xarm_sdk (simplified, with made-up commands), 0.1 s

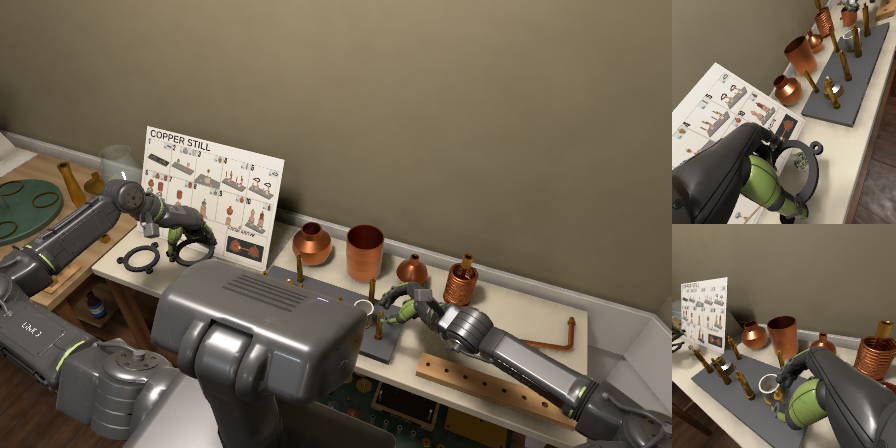R 461 -24 116, -13 70 -70, 98 22 4, 24, tips 15 27 124, 23 65 125, 7 67 125, -10 41 62, -22 40 56. L 444 453 129, 0 2 -100, -83 55 1, 61, tips 15 5 125, 15 -97 126, 6 -45 64, -10 -42 56, -22 -42 52. Base. Camera -141 -159 909, 69 29 -67, 39 -92 1
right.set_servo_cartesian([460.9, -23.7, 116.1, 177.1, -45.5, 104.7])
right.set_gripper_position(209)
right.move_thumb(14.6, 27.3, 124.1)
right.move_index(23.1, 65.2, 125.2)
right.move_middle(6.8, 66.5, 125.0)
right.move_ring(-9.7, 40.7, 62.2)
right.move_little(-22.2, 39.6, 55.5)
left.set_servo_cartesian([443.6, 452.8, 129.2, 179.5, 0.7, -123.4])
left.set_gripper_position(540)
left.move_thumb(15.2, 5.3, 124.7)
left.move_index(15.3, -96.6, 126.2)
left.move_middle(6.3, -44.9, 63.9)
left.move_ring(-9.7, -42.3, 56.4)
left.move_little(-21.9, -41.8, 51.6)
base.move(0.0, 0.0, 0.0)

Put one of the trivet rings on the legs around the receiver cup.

right.set_servo_cartesian([472.3, -43.2, 128.6, 178.0, -43.0, 102.1])
right.set_gripper_position(455)
right.move_thumb(14.6, 9.3, 124.1)
right.move_index(23.1, 83.3, 125.2)
right.move_middle(6.8, 83.5, 125.0)
right.move_ring(-9.8, 41.4, 64.2)
right.move_little(-21.2, 39.6, 57.5)
left.set_servo_cartesian([448.7, 402.7, 142.8, 179.5, 0.5, -123.5])
left.set_gripper_position(410)
left.move_thumb(15.9, -14.9, 126.9)
left.move_index(16.0, -75.4, 128.1)
left.move_ring(-9.8, -42.3, 56.7)
left.move_little(-21.3, -41.0, 52.5)
base.move(0.0, 0.1, 0.0)
